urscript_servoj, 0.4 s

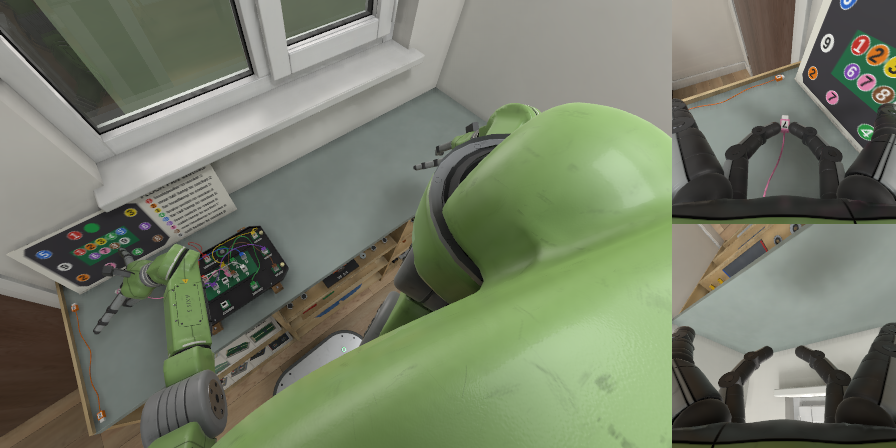R joints 70 -21 75 63 57 -115 -88, 322 -622 209, 44 -24 -87, 48 88 0, 126, tips 18 -98 131, 18 104 128, -18 21 146, -18 -22 147. L joints -12 -11 51 44 -38 -84 -159, 588 302 85, 45 76 -47, 86 -51 0, 126, tips 18 102 129, 18 -104 128, -18 -11 146, -18 13 147. Torso joints 699. Base. Camera 85 -41 788, 39 -29 -87, -60 -80 0
servoj([1.2228, -0.3620, 1.3133, 1.0969, 0.9995, -2.0039, -1.5323]) # right
rq_move(0) # right
set_thumb([0.018, -0.098, 0.131]) # right
set_index([0.018, 0.104, 0.128]) # right
set_middle([-0.018, 0.021, 0.146]) # right
set_ring([-0.018, -0.022, 0.147]) # right
servoj([-0.2121, -0.1882, 0.8862, 0.7621, -0.6638, -1.4646, -2.7743]) # left
rq_move(0) # left
set_thumb([0.018, 0.102, 0.129]) # left
set_index([0.018, -0.104, 0.128]) # left
set_middle([-0.018, -0.011, 0.146]) # left
set_ring([-0.018, 0.013, 0.147]) # left
set_torso([0.699])
set_base([0.000, 0.000, 0.0000])

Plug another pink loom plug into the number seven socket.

set_middle([-0.018, 0.021, 0.147]) # right
servoj([-0.2930, -0.2154, 1.0026, 0.8429, -0.6900, -1.7180, -2.7338]) # left
set_middle([-0.017, -0.004, 0.143]) # left
set_ring([-0.020, 0.007, 0.144]) # left
set_base([0.000, 0.000, 0.0001])
